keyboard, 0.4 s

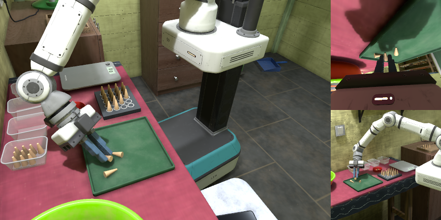R -135 467 400, 63 75 -22, 37 -4 93, 11. Base. Camera 506, 2 62 78, 100 -4 0

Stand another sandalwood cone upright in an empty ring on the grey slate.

> d18 r18 w55 i23 e1 j14 x3
